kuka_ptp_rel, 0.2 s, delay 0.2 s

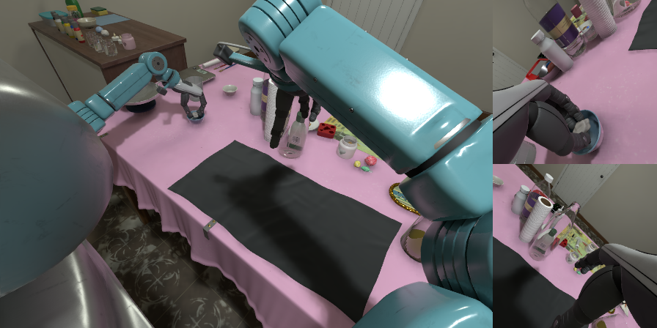R joints 135 21 -80 96 80 -96 73, 570 -52 274, 0 0 -100, 100 0 0, 96, tips 15 -12 123, 21 106 124, 4 106 125. L joints 81 44 -32 58 69 -75 -28, 704 420 38, 0 0 -100, -91 42 0, 17, tips 15 -29 124, 22 -62 125, 4 -61 125. Torso joints 117. Camera 226 -220 541, 55 45 -70, 64 -77 2

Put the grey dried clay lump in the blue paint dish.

L: PTP_REL {A1 0.09, A2 0.02, A3 0.00, A4 0.03, A5 -0.01, A6 -0.10, A7 0.04}
L: GRIP(2.8)
L: SET_thumb({thumb_x -0.9, thumb_y 4.7, thumb_z 1.1})
L: SET_index({index_x -0.5, index_y -2.9, index_z 0.8})
L: SET_middle({middle_x -0.1, middle_y -1.3, middle_z 0.1})
